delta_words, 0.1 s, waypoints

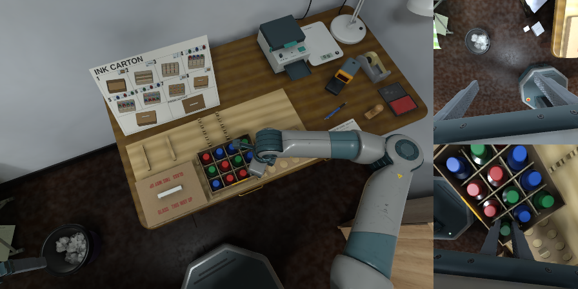R 148 911 227, 0 100 0, 39 0 92, 24. L -490 694 -106, 0 100 0, 88 0 48, 128. Base. Camera 993, 1 95 32, 100 -1 0

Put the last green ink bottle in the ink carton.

R down 5 tipaway 0 open 4 L right 0 B500500500
